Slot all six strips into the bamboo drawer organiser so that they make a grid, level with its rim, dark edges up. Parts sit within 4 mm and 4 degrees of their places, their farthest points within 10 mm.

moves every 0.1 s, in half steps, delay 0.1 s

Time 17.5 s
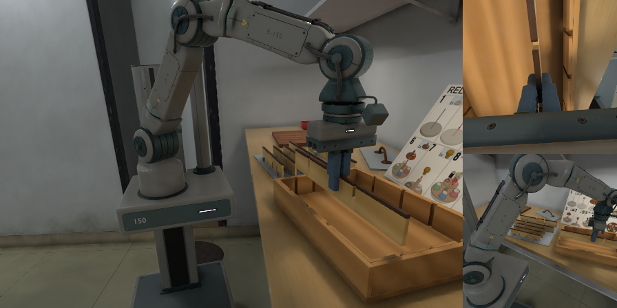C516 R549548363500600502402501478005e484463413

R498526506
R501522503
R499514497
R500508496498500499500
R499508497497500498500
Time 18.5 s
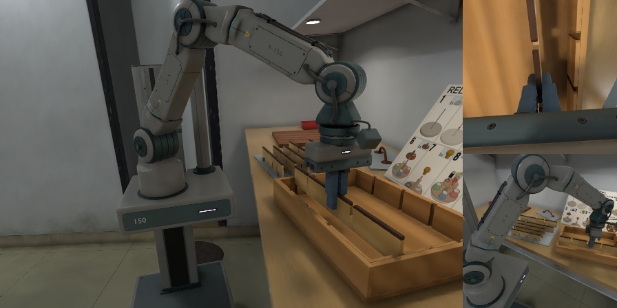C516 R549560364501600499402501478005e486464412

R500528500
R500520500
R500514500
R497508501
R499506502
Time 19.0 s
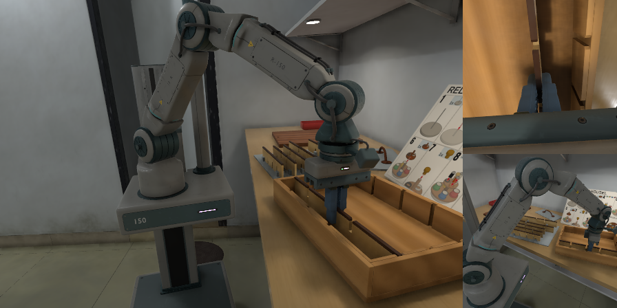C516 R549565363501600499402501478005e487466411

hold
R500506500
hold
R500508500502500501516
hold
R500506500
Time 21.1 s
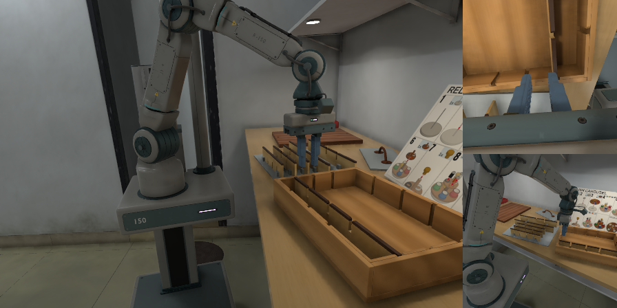C516 R547549408501600499402501481021e472450436

R493498609502504501500
R493498609
R493500609
R492502611500502500500
R495502610
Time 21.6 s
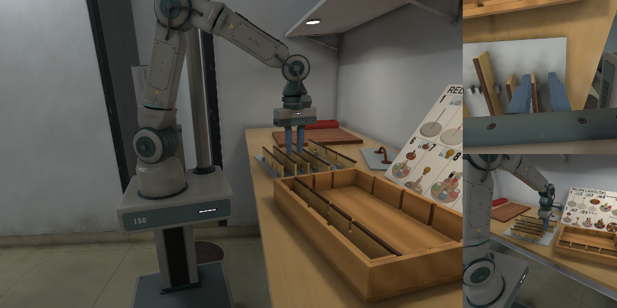C516 R545549437501600500401501483021e468448444

R495504610500502500500
R493506609501502498500
R492512606503502499500
R493514597502502501500
R497514576
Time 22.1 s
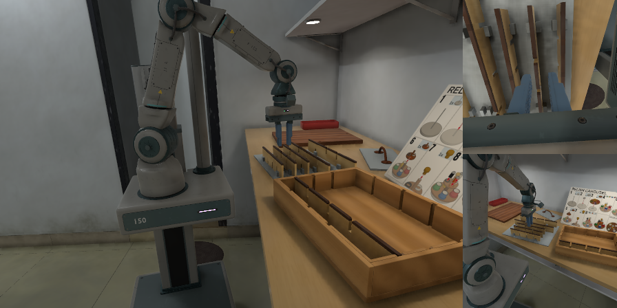C516 R543551466501600500401501485021e469448450

R498512553
R497506527
R499502509
hold
hold
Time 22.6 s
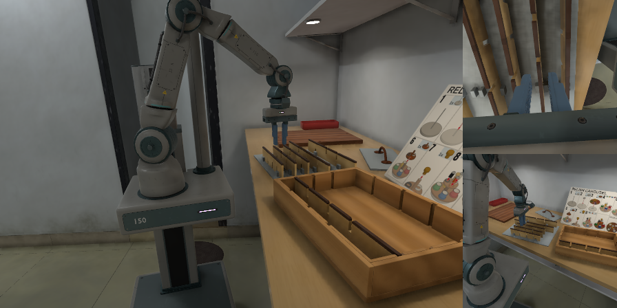C516 R543553476501600500401501486021e471449452

R499516509
R498534518
R498546515
R498546506
R500542500
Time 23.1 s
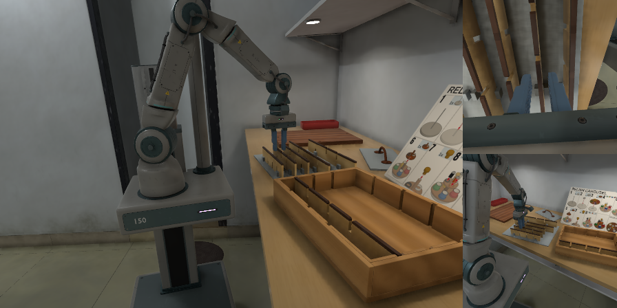C516 R543561479501600500401501486021e476451453

R500536500
R500522500
R500508500
hold
hold
R500500500498502499479
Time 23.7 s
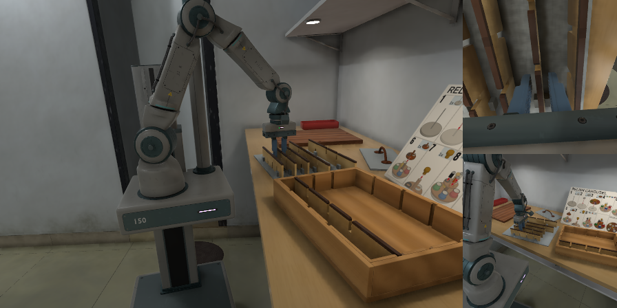C516 R543567479501600500401501486021e480452453

hold
R500500500500500500500
hold
hold
hold
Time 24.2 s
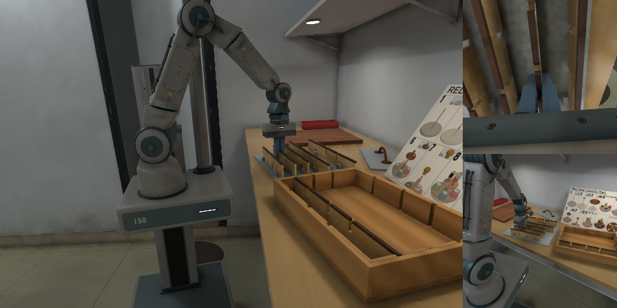C516 R543567479501600500401501486005e480452453

R500480500
R500458500
R498436499
R499426497
R502430482500498500500
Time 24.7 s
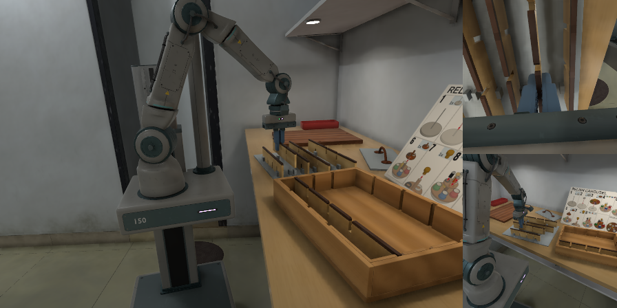C516 R543555478501600500401501486005e473450453

R501442465500494500500
R504462446500484500500
R505478435499472502500
R504490434499466502500
R504496437500464500500
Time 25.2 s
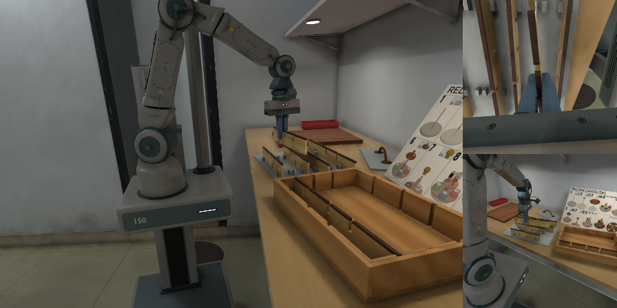C516 R544545465501600500405501469005e467448449

R502498440500464500500
R505500439499464502500
R505500439499464502500
R503500438499464502500
R502500440499464502500
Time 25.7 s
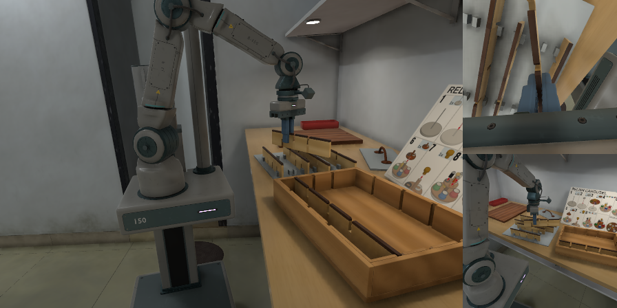C516 R545545448500600500421499439005e467448445

R502500440500464500500
R505500439500464500500
R505498439500464500500
R504500441499464502500
R502500440499462502500e510504488
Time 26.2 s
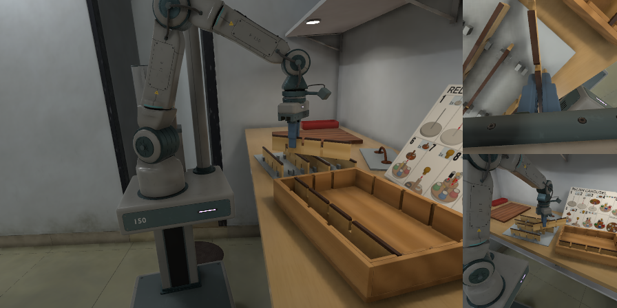C516 R546545432499600499445499416005e468448441

R503500438499462502500e510504488
R502500440502464501500
R503500438502464501500
R503500438500464500500
R504500441499464502500
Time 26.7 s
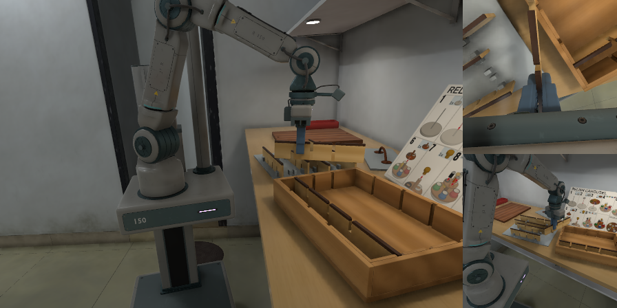C516 R547545416498600499476499403005e471450436

R504502441499464502500
R505502439501464503500
R503502438502464501500
R503504436500464500500
R503504436500466500500
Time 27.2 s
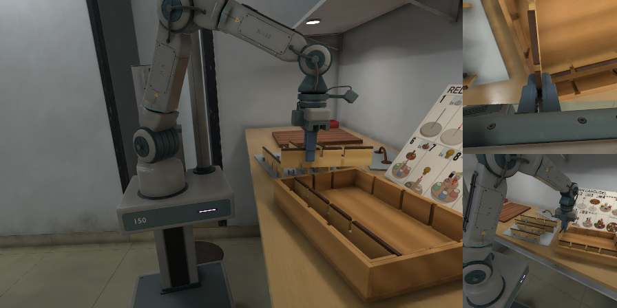C516 R548546399496600498510499400005e474453428

R505504444500476500500
R503504454500488500500
R502502475
R501500491
R500500500
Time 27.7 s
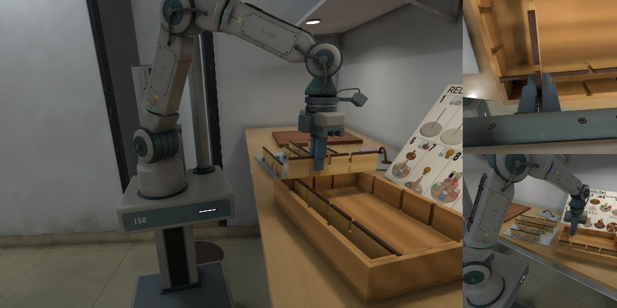C516 R548547390496600498521499402005e476455423

hold
R500502500
R502510501502498501500
R503520502
R502524501
R501522503
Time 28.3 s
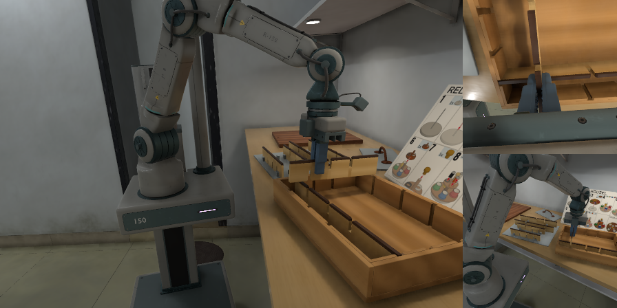C516 R549551390495600499522500402005e478456422

R502514501
R504508500499500497500
R503512499502500494500
R500522500502500489500
R498530499503500492500
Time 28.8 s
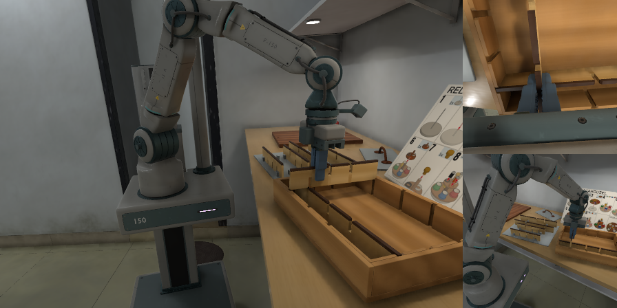C516 R549555390500600499522499402005e478456421

R497534501
R497542501
R499542502501500498500
R499540502
R500540500
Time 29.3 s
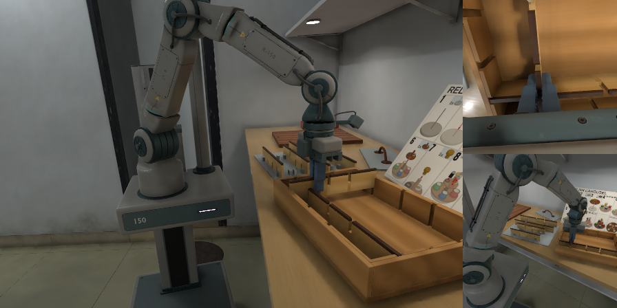C516 R549562390501600499522499402005e480458420

R500538500
R499536502
R500530500500500500500
R500524500
hold
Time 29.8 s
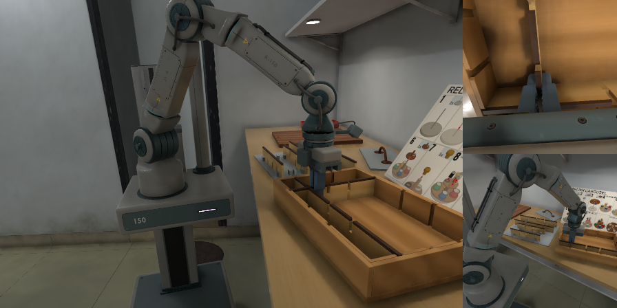C516 R549566390501600499522499402005e482459418

hold
R500514500
R500506500502500501516
R500504500
R500502500
hold
R500494500
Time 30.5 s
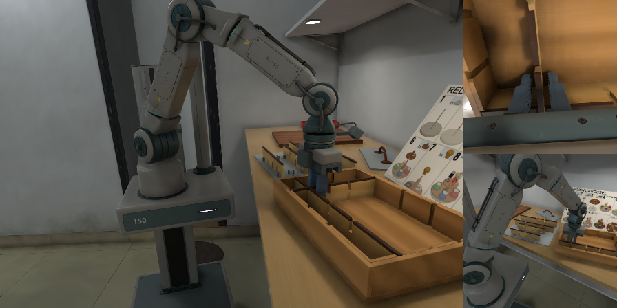C516 R549566390500600500522500402021e482459418

R500478500
R499456502
R504440512
R509436527500498500500
R520446551500486500500
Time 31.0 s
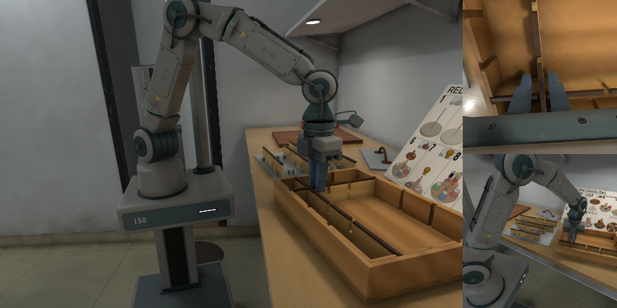C516 R550556392500600500522500402021e478456422

R525464570500474500500
R528480579500468500500
R528490576500464500500
R527496574501462498500
R527498574501462498500
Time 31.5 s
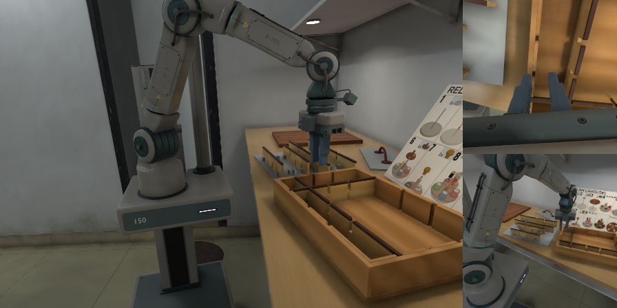C516 R556549410500600499547499412021e478455428

R527500574500464500500
R526500575500464500500
R527500574500464500500e521506520
R527500574500464500500
R528500576500462500500
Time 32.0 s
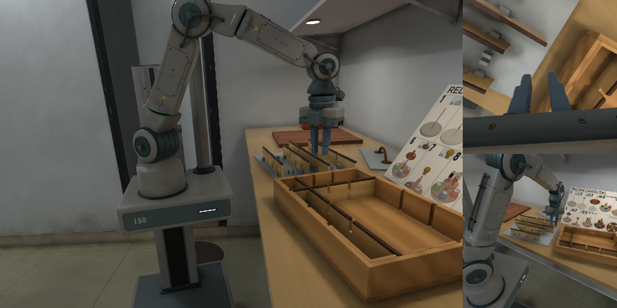C516 R564549430501600499573499432021e483456432

R527500574501462498500
R524500574501464498500
R527500574500464500500
R527502574500464500500
R527502574500462500500
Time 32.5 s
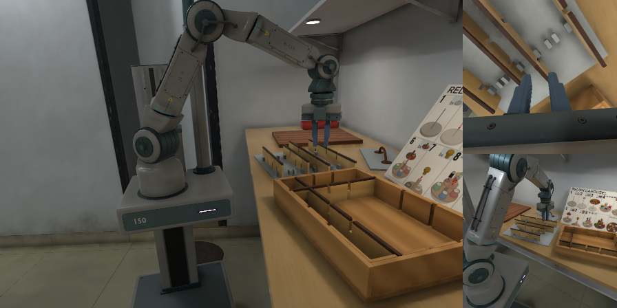C516 R571549450501600500592499461021e491460435

R524502574500462500500
R526502575500464500500
R527506574500464500500
R529508575501464498500
R529510575501466498500
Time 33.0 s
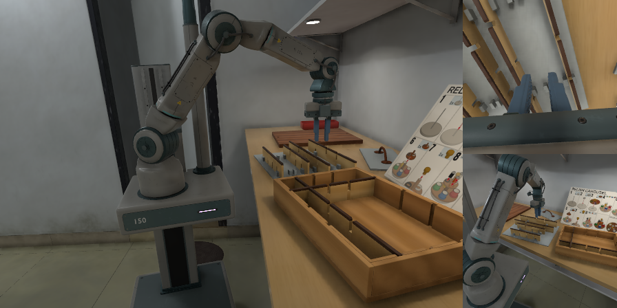C516 R578550470501600500600499494021e501466441

R527512574500468500500
R522512563500478500500
R516510546500490500500
R507504523
R500502507
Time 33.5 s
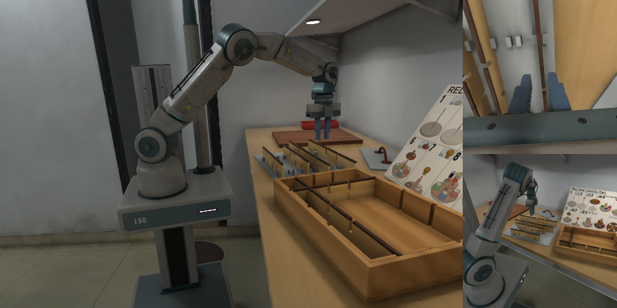C516 R584552485501600500599499514021e508472446

R500500500
hold
R500504500
R497516508
R496532514501500498500
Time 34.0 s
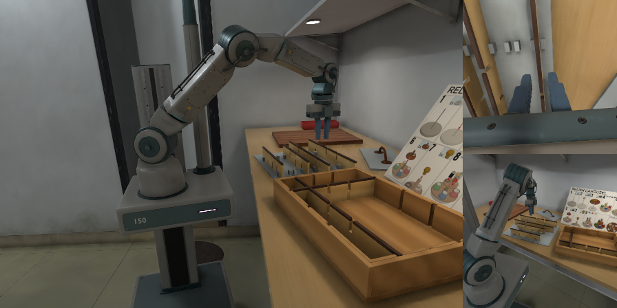C516 R584553486501600500599499514021e509473447

R499544513
R500548504
R500544500
R500536500
R500520500
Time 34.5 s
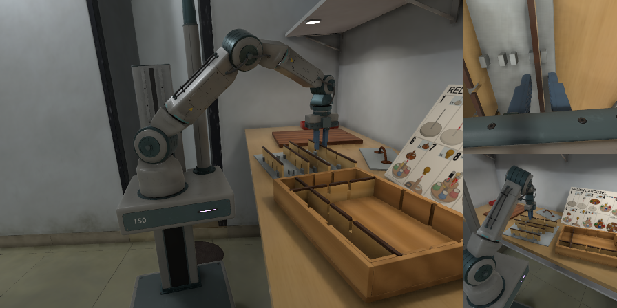C516 R584565488501600500599499514021e512476447

R500508500
R498502499
R498500499500500500479
hold
hold
